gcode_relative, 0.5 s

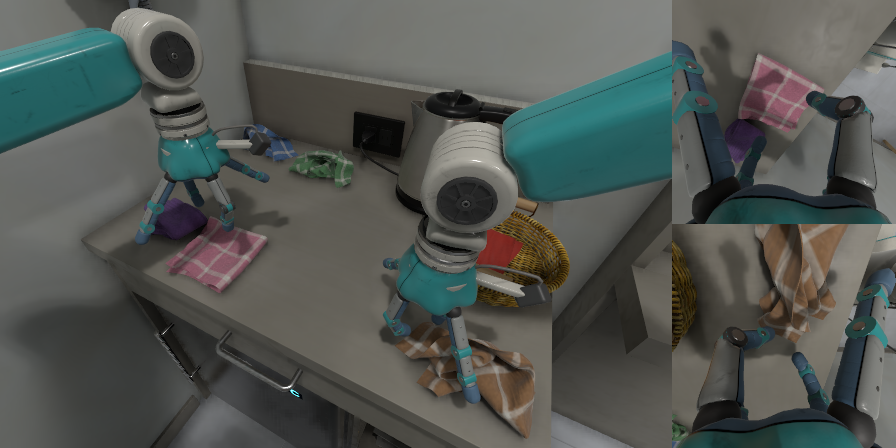R 394 -39 176, 0 0 -100, -53 85 0, 31, tips 0 -23 123, 94 0 111, 0 22 123, -94 0 110. L 475 275 235, 0 -1 -100, -51 -86 1, 67, tips 0 40 123, 97 0 108, 0 -40 123, -96 0 108. Base. Head 13 41. Camera 158 18 531, 73 16 -66, 22 -98 0

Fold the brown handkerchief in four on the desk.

T1 G91 G1 X0.5 Y-0.1 Z-20.2 A0.1 B-0.3 C2.4 S32.0
T1 M100 (index) -1.0 0.0 0.9
T1 M100 (ring) -0.6 0.0 -1.4
T2 G91 G1 X0.0 Y0.0 Z0.0 A0.0 B0.0 C0.0 S67.0
